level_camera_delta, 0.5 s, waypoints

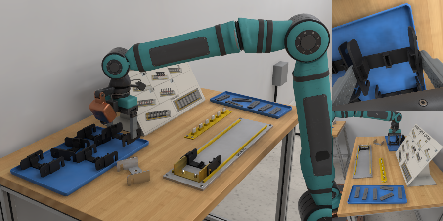R -154 588 1306, 0 100 -1, 79 0 -61, 93. Camera 1504, -1 37 93, 100 2 0

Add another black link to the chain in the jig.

R681478439501495500490
